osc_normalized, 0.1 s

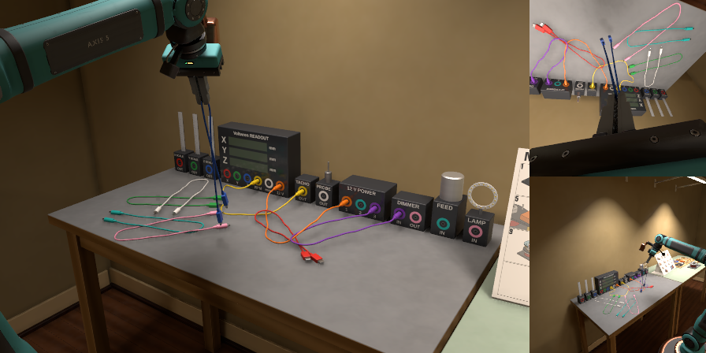R 477 171 368, 32 36 -88, -73 68 1, 3. Camera 23 -783 561, 50 80 -34, 84 -54 -3

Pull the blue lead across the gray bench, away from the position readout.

[-0.024, -0.018, -0.055, 0.005, -0.007, -0.113, 0.99]
